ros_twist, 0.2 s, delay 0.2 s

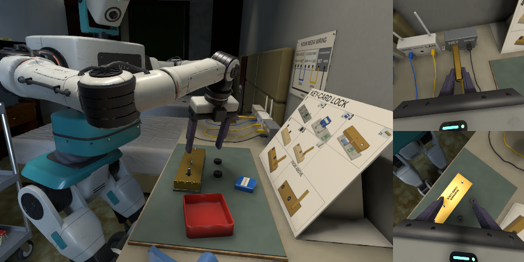R 410 29 87, -23 24 -94, 72 69 0, 92. L 435 401 104, 55 14 -82, 26 -97 0, 21. Base. Camera 609 -606 344, -32 90 -30, 94 35 4

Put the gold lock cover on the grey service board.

right_twist: {linear: {x: -0.031, y: -0.046, z: -0.002}, angular: {x: 0.22, y: 0.15, z: -0.66}}
right_gripper: {position: 0.092}
left_twist: {linear: {x: 0.000, y: 0.000, z: 0.000}, angular: {x: 0.00, y: 0.00, z: 0.00}}
left_gripper: {position: 0.012}
cmd_vel: {linear: {x: 0.000, y: 0.000}, angular: {z: 0.00}}
